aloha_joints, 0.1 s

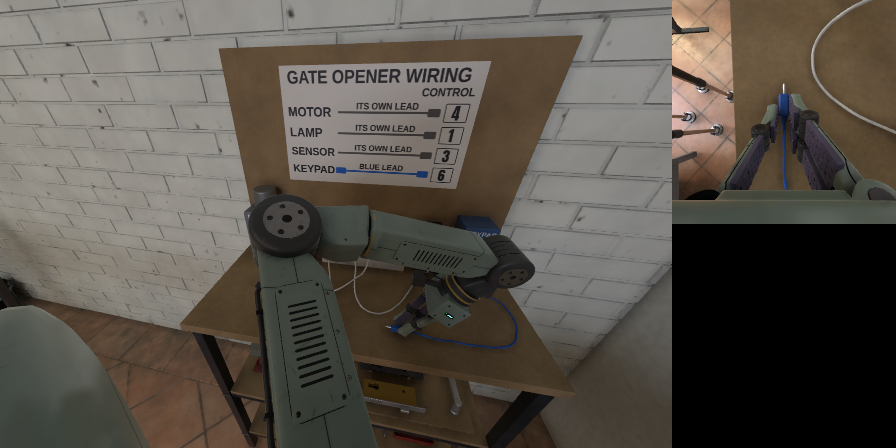R joints -62 117 91 120 74 106 -165, 594 118 35, -18 48 -86, 93 36 0, 12. Torso joints 574. Base. Head 36 29. Camera 230 53 490, 71 51 -49, 58 -81 0
[-1.090, 2.043, 1.582, 2.086, 1.293, 1.853, -2.882, 0.10, 0.574, 0.000, 0.000, 0.000, 0.624, 0.515]

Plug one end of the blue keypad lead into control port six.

[-1.126, 2.047, 1.512, 2.121, 1.338, 1.868, -2.735, 0.05, 0.574, 0.000, 0.000, 0.000, 0.621, 0.515]
